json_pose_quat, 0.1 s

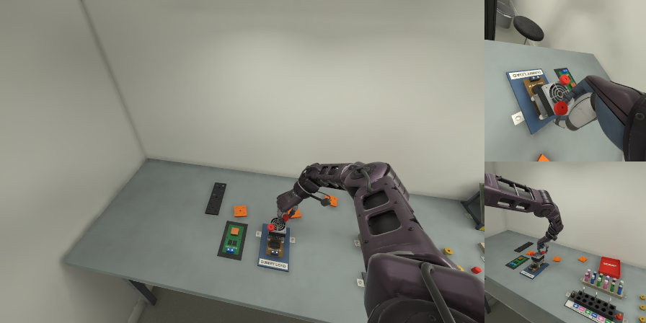R 462 -355 108, 0 0 -100, 11 99 0, 14, tips 12 20 104, 13 55 106, 5 37 55, -8 34 50, -18 34 45. Base. Camera 132 -35 759, 69 -30 -66, -41 -91 0
{"arm": {"position": [0.462, -0.355, 0.108], "rotation": [0.001, -0.055, -0.998, 0.002], "gripper": 0.014, "thumb": [0.012, 0.020, 0.104], "index": [0.013, 0.055, 0.106], "middle": [0.005, 0.037, 0.055], "ring": [-0.008, 0.034, 0.050], "little": [-0.018, 0.034, 0.045]}, "base": [0.000, 0.000, 0.000]}

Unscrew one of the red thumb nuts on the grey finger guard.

{"arm": {"position": [0.459, -0.356, 0.109], "rotation": [0.002, -0.295, -0.956, 0.001], "gripper": 0.022, "thumb": [0.012, 0.016, 0.104], "index": [0.013, 0.062, 0.105], "middle": [0.005, 0.037, 0.057], "ring": [-0.008, 0.033, 0.052], "little": [-0.018, 0.034, 0.046]}}
